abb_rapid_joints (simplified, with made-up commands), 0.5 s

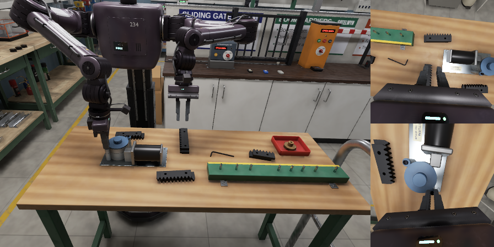R joints 106 8 -124 85 -59 18 -115, 511 -31 79, 0 0 -100, 98 21 0, 8. L joints 103 68 -101 129 -77 -15 -30, 452 250 168, 37 0 -93, 0 -100 0, 22. Torso joints 778. Base. Camera 1147 228 587, -84 4 -54, 2 100 5
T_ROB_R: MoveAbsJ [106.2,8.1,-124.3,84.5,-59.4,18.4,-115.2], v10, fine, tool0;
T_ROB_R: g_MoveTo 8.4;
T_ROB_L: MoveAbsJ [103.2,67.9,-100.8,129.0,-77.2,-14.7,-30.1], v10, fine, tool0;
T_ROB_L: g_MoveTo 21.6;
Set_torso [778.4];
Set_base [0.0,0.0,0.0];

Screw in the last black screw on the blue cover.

T_ROB_R: MoveAbsJ [98.8,11.4,-113.1,81.6,-70.1,11.4,-58.6], v100, fine, tool0;
T_ROB_R: g_MoveTo 0.0;
T_ROB_L: MoveAbsJ [103.2,67.9,-100.8,129.1,-77.2,-14.7,-30.1], v10, fine, tool0;
Set_base [-0.1,0.0,0.0];
